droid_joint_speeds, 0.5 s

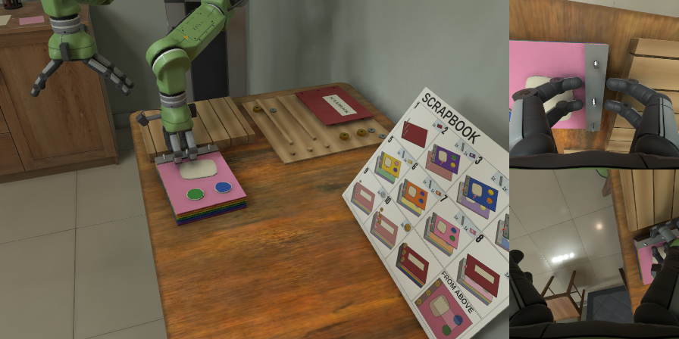R joints 0 -2 74 37 53 -139 -41, 551 -203 201, 0 0 -100, -7 100 0, 126, tips 18 -100 127, 18 103 129, -18 101 129, -18 -103 128. L joints -22 18 48 14 29 -97 76, 559 7 39, -1 1 -100, -91 -42 0, 31, tips 18 23 130, 18 -23 131, -18 -24 131, -18 24 131. Torso joints 738. Base. Camera 1448 226 654, -81 -3 -59, -4 100 0

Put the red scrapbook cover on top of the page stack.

[0.00, 0.00, 0.00, 0.00, 0.00, 0.00, 0.00, 0.00, 0.000, 0.000, 0.000, 0.000, 0.000, 0.000, 0.000, 0.000, 0.000, 0.000, 0.000, 0.000, 0.00, -0.13, 0.35, -0.02, 0.12, -0.27, 0.12, 0.76, 0.000, 0.000, 0.000, 0.000, 0.000, 0.000, 0.000, 0.000, 0.000, 0.000, 0.000, 0.000, 0.000, 0.000, 0.000, 0.000]
